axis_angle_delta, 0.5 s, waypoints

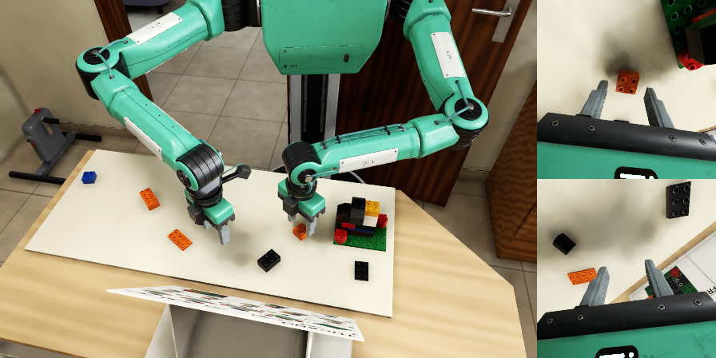R 638 -261 110, 0 1 -100, 71 71 1, 52. L 577 -66 55, 1 0 -100, 72 69 1, 52. Base. Camera 1188 -88 877, -68 -6 -73, -3 100 -5

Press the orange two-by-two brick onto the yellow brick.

right position: 0.0 0.3 0.0
left position: -0.1 0.2 0.0; rotation: -0.72 -0.23 0.65 0.1
base: 0.0 0.0 0.0
